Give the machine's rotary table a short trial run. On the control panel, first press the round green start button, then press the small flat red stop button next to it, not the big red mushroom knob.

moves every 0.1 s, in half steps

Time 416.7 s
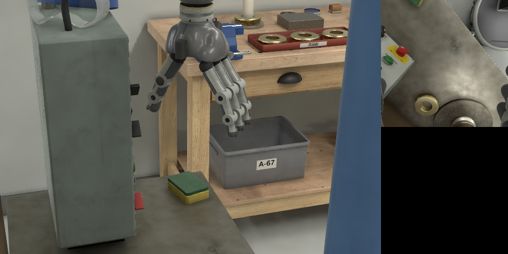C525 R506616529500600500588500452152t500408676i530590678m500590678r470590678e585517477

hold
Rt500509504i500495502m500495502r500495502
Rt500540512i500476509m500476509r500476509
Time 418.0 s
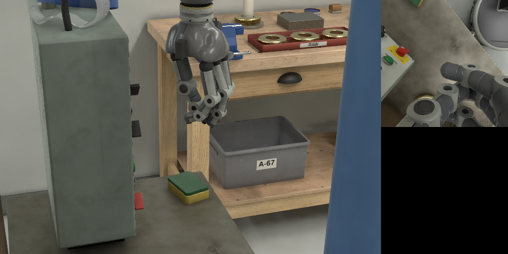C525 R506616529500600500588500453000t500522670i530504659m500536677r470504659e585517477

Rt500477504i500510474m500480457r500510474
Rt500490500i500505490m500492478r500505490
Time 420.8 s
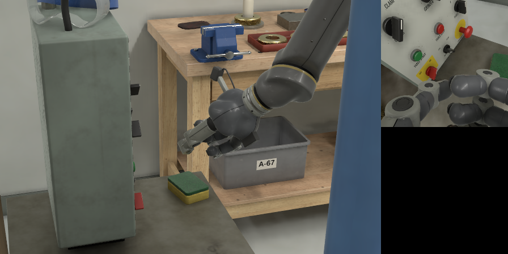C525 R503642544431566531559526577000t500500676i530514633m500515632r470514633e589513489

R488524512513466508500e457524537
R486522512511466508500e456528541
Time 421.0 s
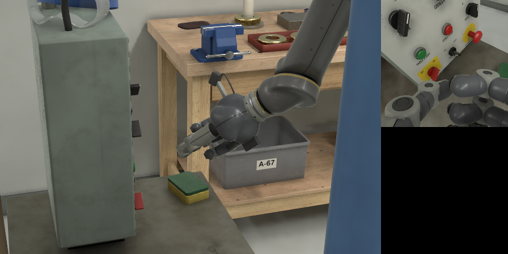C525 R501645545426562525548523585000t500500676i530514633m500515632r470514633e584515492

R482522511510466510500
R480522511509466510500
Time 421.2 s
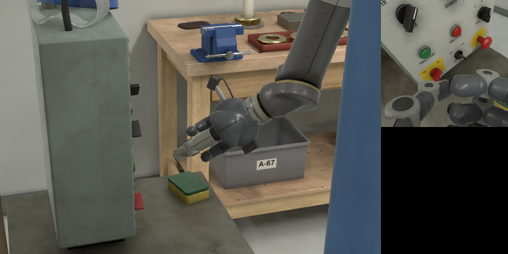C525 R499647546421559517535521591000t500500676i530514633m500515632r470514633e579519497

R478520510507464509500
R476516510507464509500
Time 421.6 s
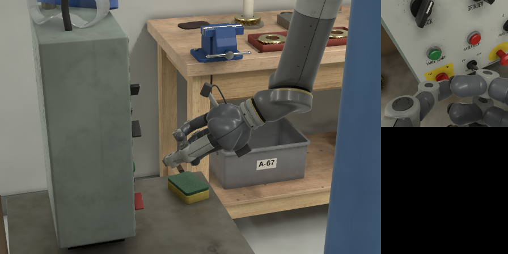C525 R494651547415553499509517598000t500500676i530514633m500515632r470514633e572526507

R483508503503476507500
R487504504501482504500
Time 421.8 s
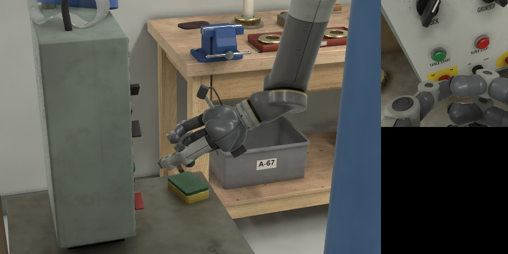C525 R492652547415551491500516599000t500500676i530514633m500515632r470514633e570529511

R491502503502490502500
hold
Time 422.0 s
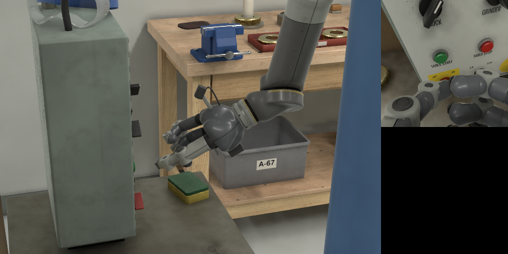C525 R491652547415551488495516599000t500500676i530514633m500515632r470514633e569530512

hold
R498498500
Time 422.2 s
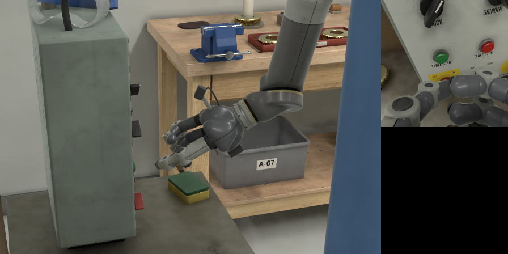C525 R491652547415551488495515599000t500500676i530514633m500515632r470514633e569530512

R484500499
R468502497498502500500
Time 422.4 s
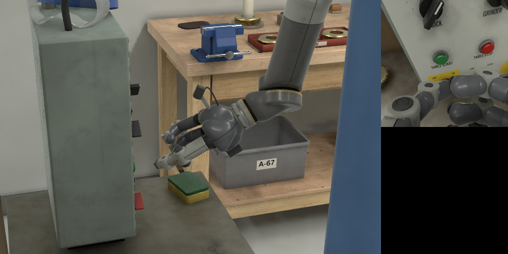C525 R489652547415551488495515599000t500500676i530514633m500515632r470514633e569531512

R462502496e488512488
R462502496500500500500e486512485
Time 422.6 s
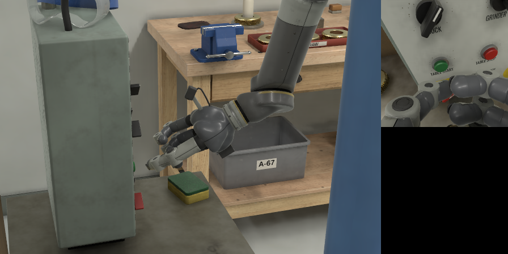C525 R485652547415551488496517599000t500500676i530514633m500515632r470514633e567532511

R468502495
R475500494
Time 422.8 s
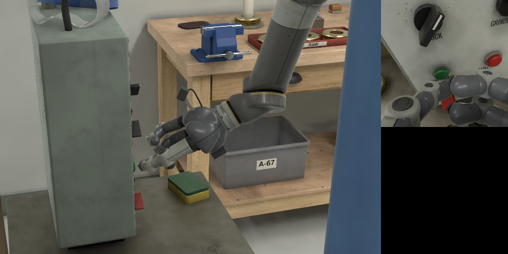C525 R481653546415551487495516599000t500500676i530514633m500515632r470514633e566533510

R479498494
R483498493
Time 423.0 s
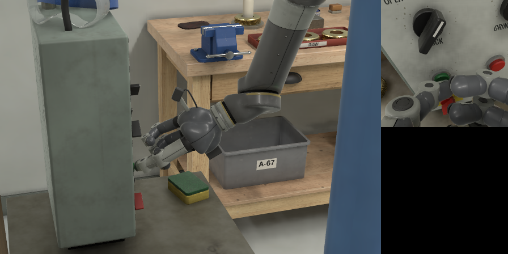C525 R479653546415551488495516599000t500501676i530514633m500515632r470514633e565534510

R487498496
hold
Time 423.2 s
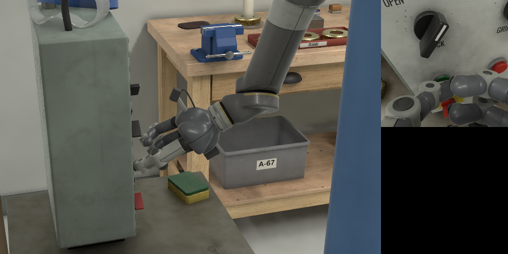C525 R478653545415551488496516599000t500502675i530514633m500515632r470514633e565534509

Rt500497502
hold
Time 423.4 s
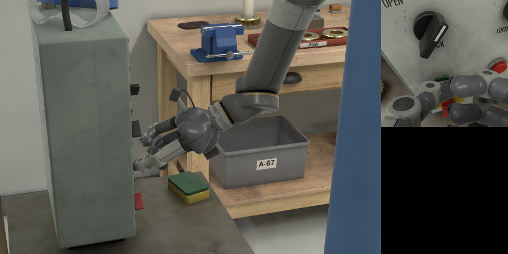C525 R478653545415551488496516599000t500502675i530514633m500515632r470514633e565534509

hold
Rt500496503
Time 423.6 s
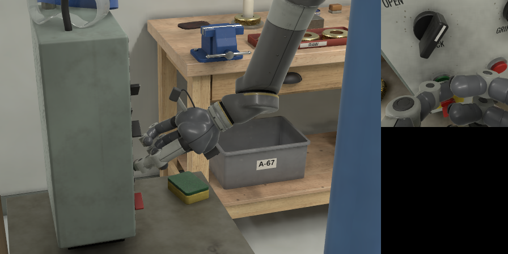C525 R478653545415551488496516599000t500502675i530514633m500515632r470514633e565534509

hold
Rt500495503
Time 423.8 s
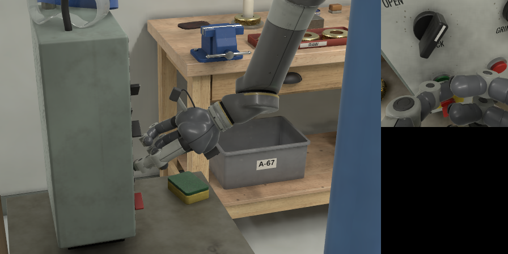C525 R478653546415551488496516599000t500502675i530514633m500515632r470514633e565534509

R502500500
R515500505t500494503
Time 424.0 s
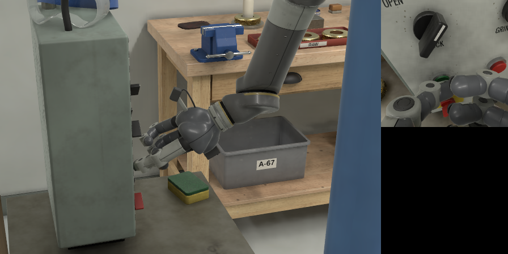C525 R479653546415551488496516599000t500502675i530514633m500515632r470514633e565534509

R526500515
R530500527t500496502
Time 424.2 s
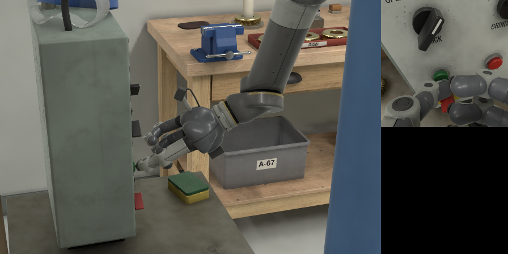C525 R481653547415551488496516599000t500498677i530514633m500515632r470514633e566533511

R522500548t500501499
R507500566t500503498e496516534
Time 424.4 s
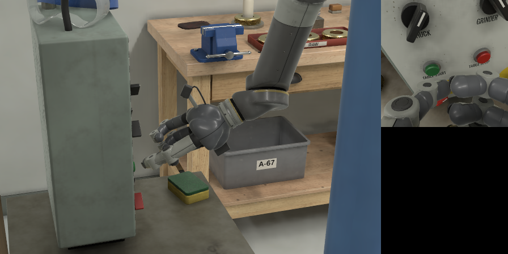C525 R484653550415551488496516599000t500497678i530514633m500515632r470514633e567533514

R488500571e490524533
R472500566e489526531
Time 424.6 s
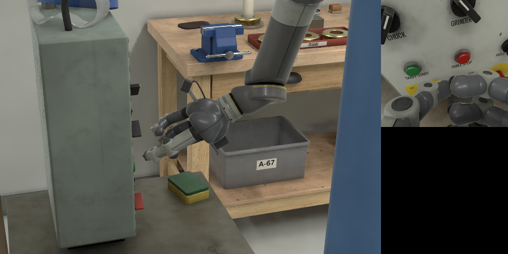C525 R483653560415551488495516599000t500499676i530514633m500515632r470514633e566536518

R468500547e488524520
R467500525
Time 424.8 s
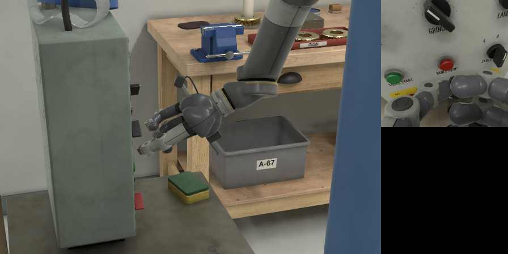C525 R480653565415551488495516599000t500500676i530514633m500515632r470514633e564539520

R468498507
R474498498
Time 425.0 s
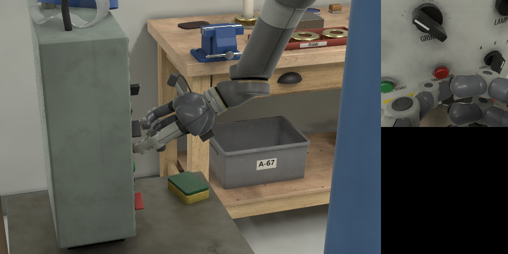C525 R476653567415551487495516599000t500500676i530514633m500515632r470514633e563541521

R479500494
R481500493
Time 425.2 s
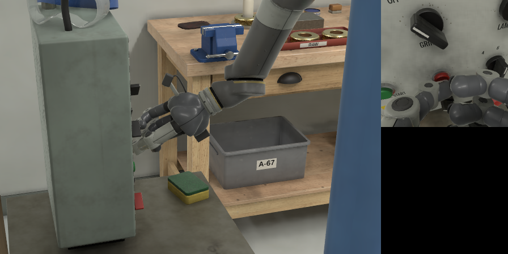C525 R473653566415551487495516599000t500500675i530514633m500515632r470514633e563541520

R485500493
Rt500499501
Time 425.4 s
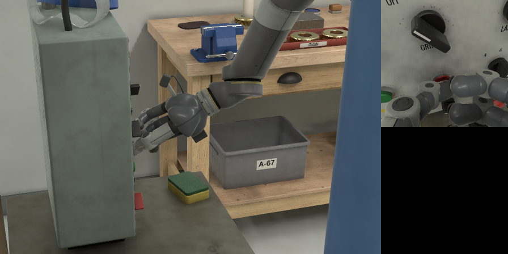C525 R472653566415551488496516599000t500502675i530514633m500515632r470514633e562541520

hold
R494498499t500497502
hold
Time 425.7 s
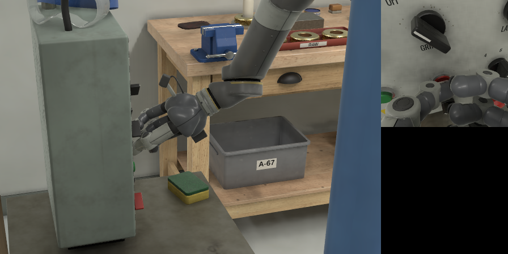C525 R472653566415551488496516599000t500502675i530514633m500515632r470514633e562541520

R506498503t500496503
R525498508
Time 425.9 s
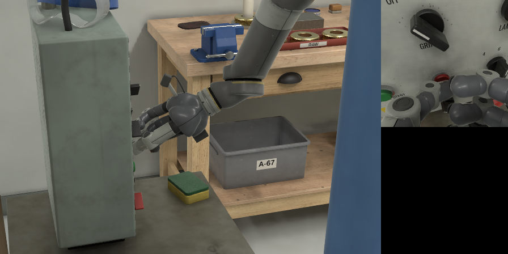C525 R473653566415551488496516599000t500502675i530514633m500515632r470514633e563541520

R548494514
R574488521t500499501
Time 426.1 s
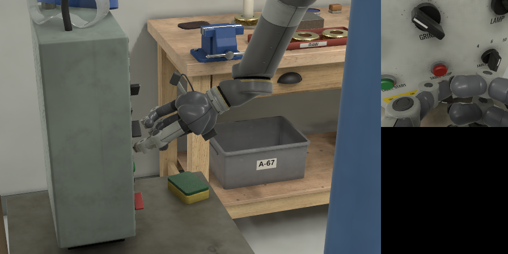C525 R480652568415551488496516599000t500499677i530514633m500515632r470514633e564539521

R587478525t500501499e530468515
R587470525
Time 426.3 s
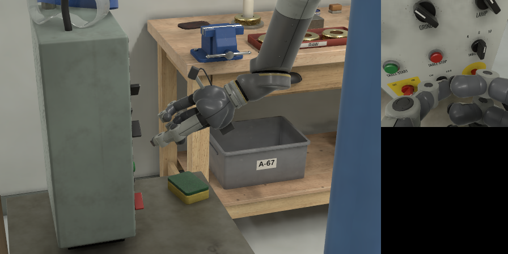C525 R490649571415551488496516599000t500499677i530514633m500515632r470514633e568536523

R574470521
R554474515
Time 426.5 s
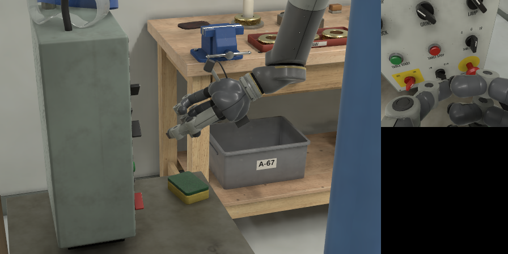C525 R496646573414550488496516599000t500500676i530514633m500515632r470514633e572532525

R531484509
hold
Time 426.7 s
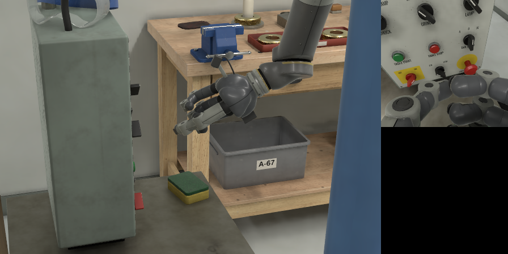C525 R500644574415550488496516599000t500500676i530514633m500515632r470514633e574530525

hold
R500500500
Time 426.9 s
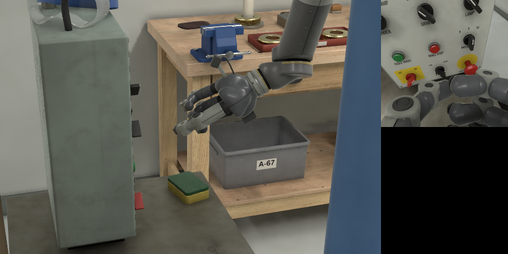C525 R500645574415551488496516599000t500500676i530514633m500515632r470514633e574530525

hold
hold
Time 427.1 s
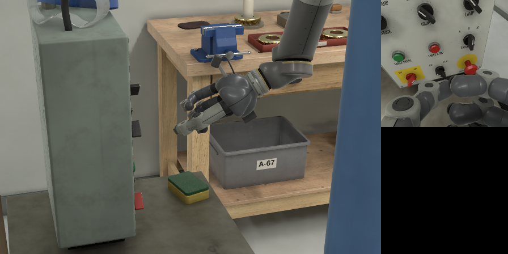C525 R500644574415551488495516599000t500500676i530514633m500515632r470514633e574530525

hold
hold
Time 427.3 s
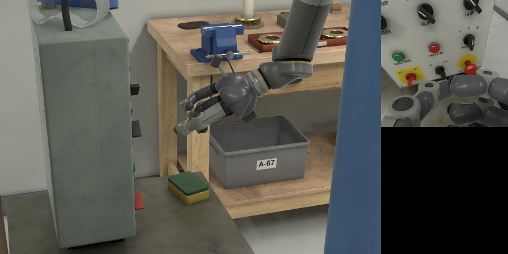C525 R500644574415551488495516599000t500500676i530514633m500515632r470514633e574530525

hold
hold
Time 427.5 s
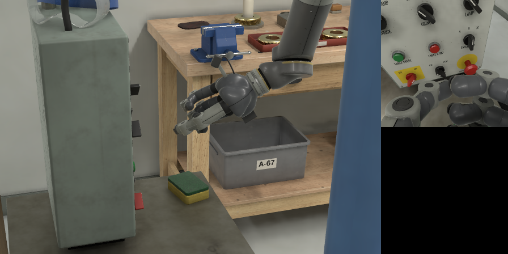C525 R500644574415551488495516599000t500500676i530514633m500515632r470514633e574530525

hold
hold
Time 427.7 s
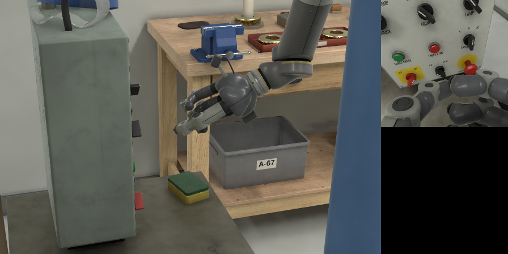C525 R500644574415551488495516599000t500500676i530514633m500515632r470514633e574530525

done
